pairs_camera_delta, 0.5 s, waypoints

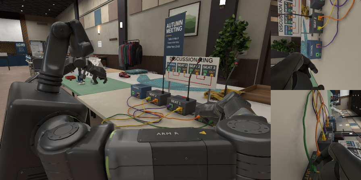R 353 148 726, 48 58 66, -67 -24 70, 3, tips 13 34 124, 16 59 125, 6 46 63, -10 43 55, -22 42 50. L -236 -52 1047, -12 57 81, -98 4 -18, 19, tips 15 -23 124, 16 -70 125, 6 -43 74, -10 -40 66, -21 -39 60. Base. Camera 365, 0 -97 -24

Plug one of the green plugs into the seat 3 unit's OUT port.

R: position x=+3 y=+0 z=+4 rotation rx=+1.1 ry=+3.6 rz=+3.3 grip=-3 thumb thumb_x=+2 thumb_y=+14 thumb_z=-5 index index_x=+2 index_y=-14 index_z=-5 middle middle_x=+0 middle_y=+0 middle_z=+0 ring ring_x=+0 ring_y=+0 ring_z=+0 little little_x=+0 little_y=+0 little_z=+0 | L: position x=+0 y=+0 z=+0 grip=-1 thumb thumb_x=-1 thumb_y=+0 thumb_z=+0 index index_x=+0 index_y=+0 index_z=+0 middle middle_x=+0 middle_y=+0 middle_z=+0 ring ring_x=+0 ring_y=+0 ring_z=+0 little little_x=+0 little_y=+0 little_z=+0 | base forward=+0 left=+0 turn_left=+0.0
